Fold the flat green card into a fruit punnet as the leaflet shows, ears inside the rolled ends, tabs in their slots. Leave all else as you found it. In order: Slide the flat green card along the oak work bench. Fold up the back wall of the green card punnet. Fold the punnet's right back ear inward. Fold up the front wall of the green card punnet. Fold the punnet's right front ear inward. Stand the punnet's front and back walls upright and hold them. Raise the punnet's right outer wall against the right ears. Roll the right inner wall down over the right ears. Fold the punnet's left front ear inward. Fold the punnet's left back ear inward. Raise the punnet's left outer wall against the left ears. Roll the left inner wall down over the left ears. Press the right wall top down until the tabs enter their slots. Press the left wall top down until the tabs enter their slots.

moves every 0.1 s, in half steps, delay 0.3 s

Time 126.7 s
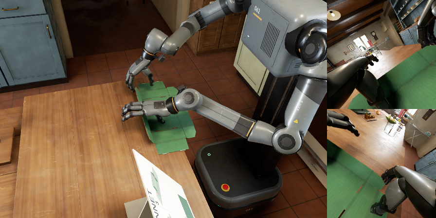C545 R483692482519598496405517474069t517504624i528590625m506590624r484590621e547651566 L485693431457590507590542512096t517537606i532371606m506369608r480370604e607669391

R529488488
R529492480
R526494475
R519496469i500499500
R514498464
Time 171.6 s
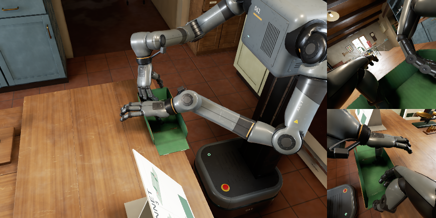C545 R499688466550585517461540417050t517514623i527580625m506580624r484581621e539656545 L484693430457590508590542510096t517537606i532370606m506369607r479369604e607668391

R493520511515524505500t500504500
R490520516515528505500i500498500m500499500r500495500 Lt501502499
R487520520516528503500t503510500i500496500m500498500r501494500
R487520522512520503500 L498522502t499503498
R489518520506512501500 Lt497503498
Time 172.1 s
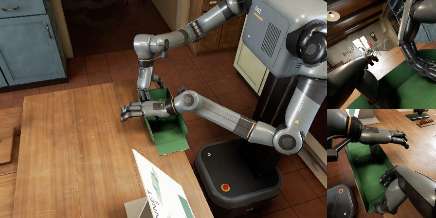C545 R498689465549585517448545427055t514508623i527580625m506580624r484581621e540656544 L484693429457590508590542510096t518536607i532370606m506369607r479369604e607668391

R490518516504510499500 L498522500t496503498
hold
Lt496502498
Lt496503497
R492516517 Lt496503497
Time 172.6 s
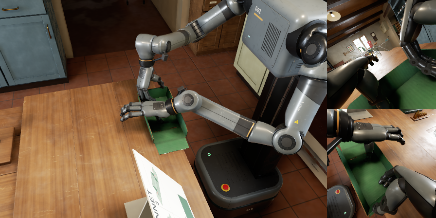C545 R498690466550585517441548435054t514507623i526576625m506578624r485579621e540656544 L484693430456590508590543511096t519537607i532370606m506369607r479369604e607669392

R492512519502506500500 Lt496502498
R491508521 L501522496t495502498
R491502521502504500500t502510500i500501500
R492498519500504500500t501508500m500501500
R491502514t500505500i500502500
R492508510t500503500 Lt494502498
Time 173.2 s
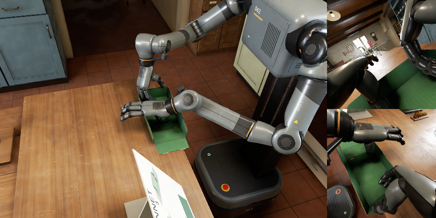C545 R498689468550585517442548434051t517509623i526576625m506578624r484580622e540656545 L484693431457590509590542511096t518537606i532370606m506369607r479369604e607669392

R492514510503506503500m500501500 Lt493502498
R492518508t499502500i500501500 L500522492
R492520508504506501500
R493518511t500506500 Lt492502497
R493518513t500510500i500498500m500499500
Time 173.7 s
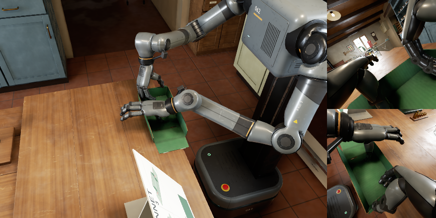C545 R497689468550585516442547434053t517510623i526578625m506580624r484580622e541656546 L484693431456590509590542512096t519537606i532370606m506369607r479369604e607669392

Lt491502497
hold
L500522492
Lt490502497
R495522513
R495524513500502500500t500509500
R497526512498500500500i500501500
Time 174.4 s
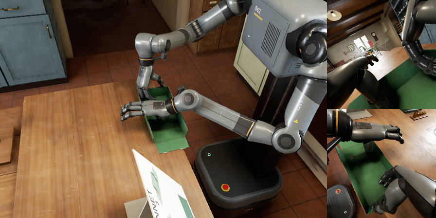C545 R497690468550585517441548435053t517508623i526577625m506579624r485579622e540656545 L484693431456589509590543513096t518537606i532370606m506369607r479369604e607669393

R498526510496496499500t500508500 Lt490503496
R500526508494492499500
R501526504492490498500
R503526503492490498500t498511500i500499500
R504526501492490498500t497512500r500498499
R504526501492492498500
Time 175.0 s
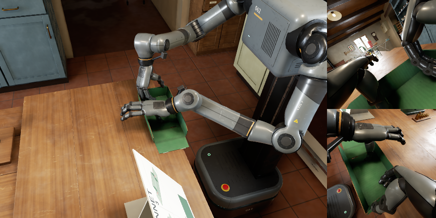C545 R497690468550585517446546430055t520507623i526577625m506579624r485577622e540656545 L484693431456589509590543513096t517537606i532370606m506369607r479369604e607669393

Rr500499500
R502516500t496511500i500501500r500502500
R502506500497500503500t496507500i500504500m500503500r499506500 Lt492503497
R500492500497502503500t496504500i501506500m500504500r499509500
R498480500 Lt493503497
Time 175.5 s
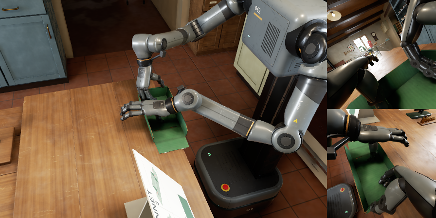C545 R498690468551584517451545425055t521506623i526576625m506579624r485574621e540656545 L484693431456590508590543512096t516537606i532370606m506369607r479369604e607669393

R497476495497498503500
R500478490495494503500t499502500i500499500r500499500
R504488482488486508500t500506500i500497500m500498500
R506498475482480515500t500503500i500498500
R506502475482478518500t500504500i500496500m500495500r500496500
